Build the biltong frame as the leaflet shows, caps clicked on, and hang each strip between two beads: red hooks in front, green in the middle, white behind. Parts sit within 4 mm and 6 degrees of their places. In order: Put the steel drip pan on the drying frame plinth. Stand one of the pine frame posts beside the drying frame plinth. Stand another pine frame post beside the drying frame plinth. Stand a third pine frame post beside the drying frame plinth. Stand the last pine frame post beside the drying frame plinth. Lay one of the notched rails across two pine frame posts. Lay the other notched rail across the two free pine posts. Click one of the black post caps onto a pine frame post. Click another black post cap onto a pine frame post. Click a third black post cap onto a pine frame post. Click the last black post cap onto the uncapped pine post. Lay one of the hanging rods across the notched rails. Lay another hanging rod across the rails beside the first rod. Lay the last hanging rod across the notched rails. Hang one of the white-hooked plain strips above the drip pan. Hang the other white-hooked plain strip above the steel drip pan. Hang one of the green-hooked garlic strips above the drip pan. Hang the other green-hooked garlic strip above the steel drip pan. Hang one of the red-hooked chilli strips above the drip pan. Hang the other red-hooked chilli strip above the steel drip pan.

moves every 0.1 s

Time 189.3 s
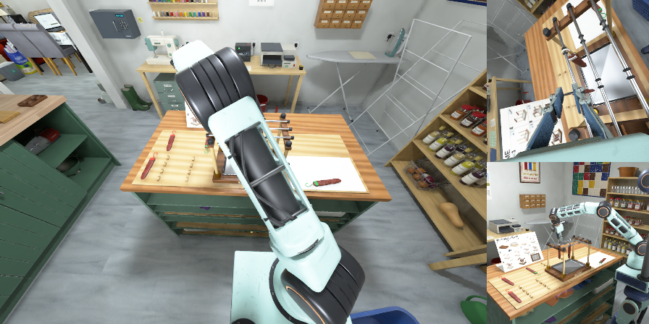C550 R491601407551581530492540409023e490528307

R500508493
R499508494501500500500
R500509496502500500500
R500510497503500500500
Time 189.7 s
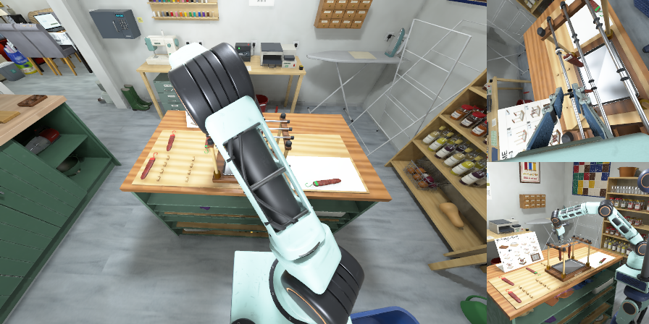C550 R491605404551580532492542410023e490527304

R500508498
R499506499502500500500
hold
hold
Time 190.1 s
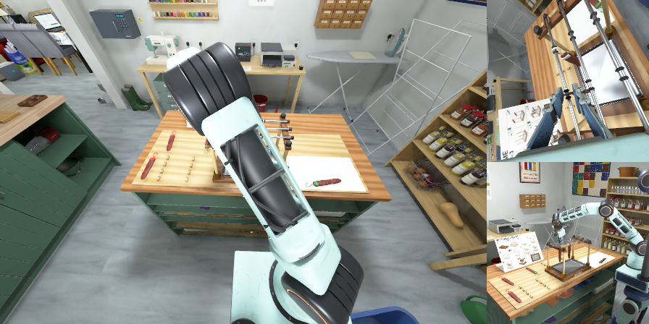C550 R491608404551579535492545411023e489526303

hold
R500501500500500500515
R500501500500500500508
hold
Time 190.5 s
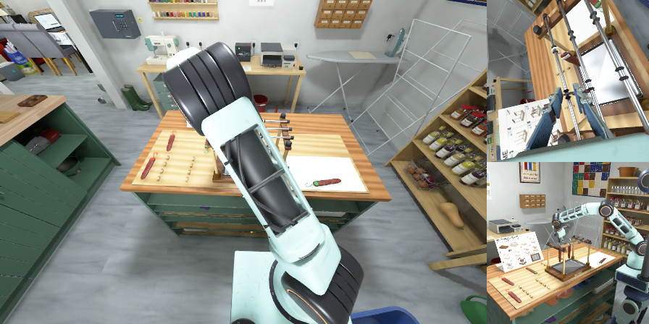C550 R491608404551579535492545411031e489526303

hold
R500499500
R499496499
R499492499
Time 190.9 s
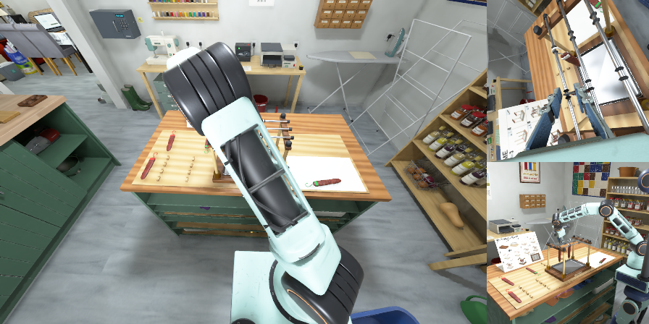C550 R491607404551579535492545411031e489526303

R499487498498497499500
R501483498496494498500
R509481498492489497500
R518479498489484495503
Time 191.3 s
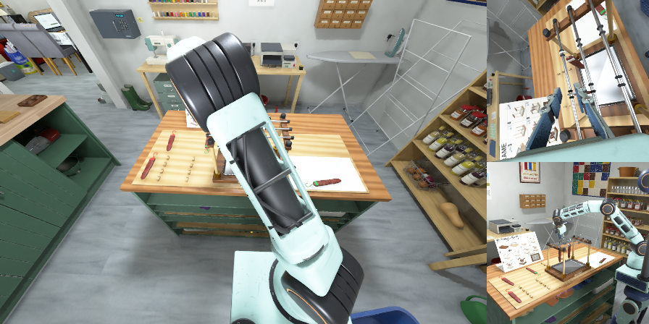C550 R492600403550580535502539408031e492523301

R531479497486480494500
R541481496484477494500
R550484494483476494500
R554486491483475494500
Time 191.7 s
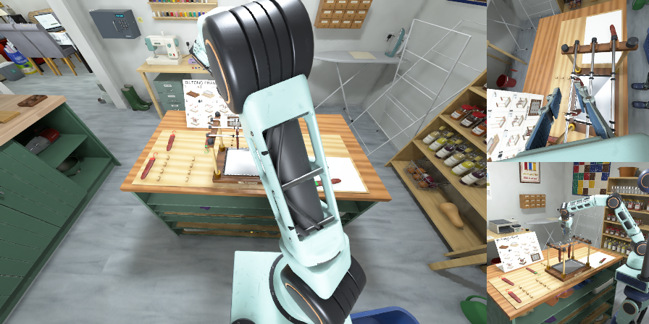C550 R509592401546583532536516408034e505514298

R554490488483475494500
R555495484483474494503
R553501482484474495500
R551506480484474496500
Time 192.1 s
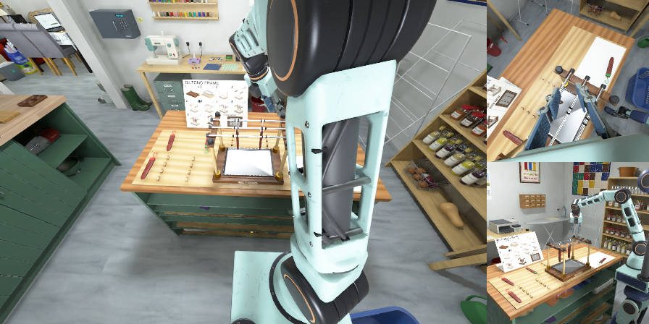C550 R533590395541586529570491429037e520507291

R548511479484474496500
R545516479484474496500
R541521478484473497500
R537524478485473498500
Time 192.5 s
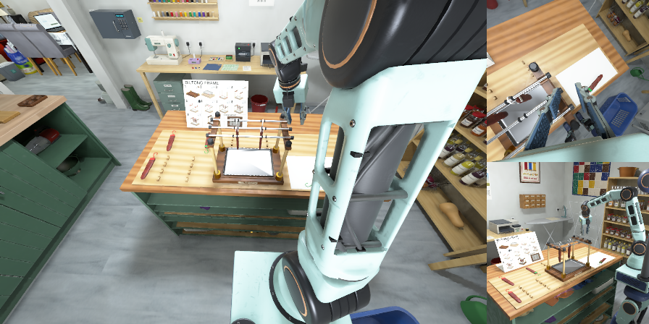C550 R553596386535590524590474466037e529504286

R534529478485473499500
R530532478486473500500
R527537479486472500500
R525539480487472501500
